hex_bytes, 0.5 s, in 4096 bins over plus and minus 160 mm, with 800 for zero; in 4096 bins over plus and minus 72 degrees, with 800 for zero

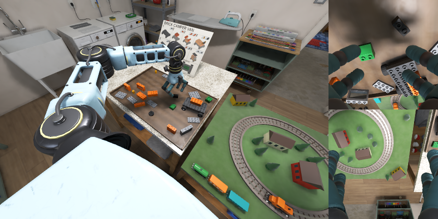R 444 107 194, 0 100 0, -76 0 65, 112, tips 19 -66 131, 19 66 131, -19 66 131, -19 -66 131. L 61 440 457, 6 100 -8, 82 0 57, 52, tips 19 34 117, 19 -34 117, -19 -34 117, -19 34 117. Base. Head 40 53. Camera 1408, 0 80 60, 100 0 0

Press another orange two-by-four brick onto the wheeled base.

800800800800800800000800800800800800800800800800800800800BEB45D8AF858778A62879800800800800800800800800800800800800800800800800800
